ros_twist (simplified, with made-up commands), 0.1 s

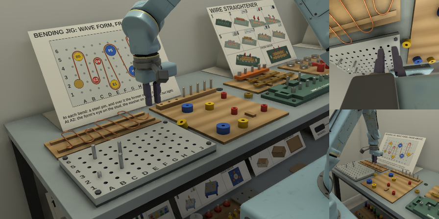R 510 188 89, -1 0 -100, 3 -100 0, 16. Camera -156 589 368, 78 -51 -37, -57 -82 -6

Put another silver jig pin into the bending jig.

twist: {linear: {x: 0.112, y: -0.193, z: 0.007}, angular: {x: 0.00, y: 0.00, z: 0.00}}
gripper: {position: 0.016}
